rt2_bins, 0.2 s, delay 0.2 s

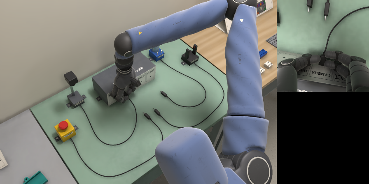R 685 -222 36, 0 0 -100, -16 99 0, 10, tips 0 -18 158, 15 14 159, -15 15 160. Base. Camera -30 246 1147, 49 -37 -79, -61 -79 -1

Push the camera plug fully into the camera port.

0 128 128 128 128 128 128 218 128 125 129 128 130 128 128 130 129 128 128 128
